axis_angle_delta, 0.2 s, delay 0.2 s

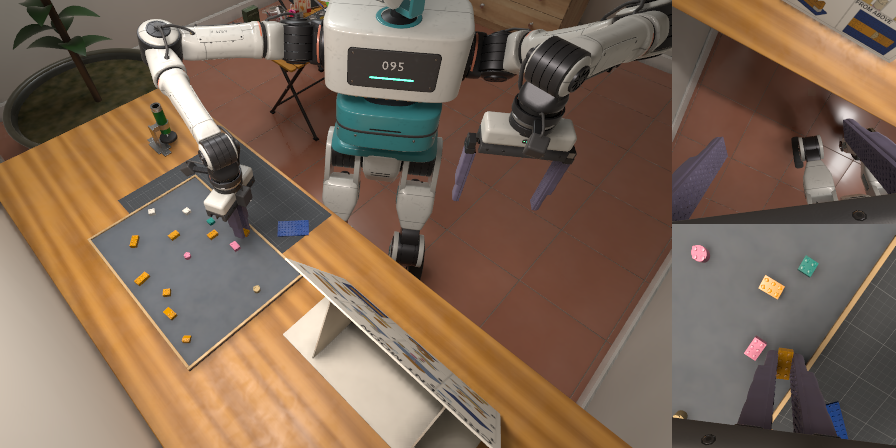R 428 -320 842, 0 -1 -100, -97 22 0, 15. L 462 214 1098, 0 0 -100, 0 -100 0, 128. Base. Camera 990 5 1665, -59 -9 -80, -16 99 0

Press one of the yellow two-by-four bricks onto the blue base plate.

right position: -3.4 7.8 -0.5; rotation: 0.02 0.00 1.00 16.3; gripper: 0.0
left position: 0.0 0.0 0.0
base: 0.0 0.0 0.0
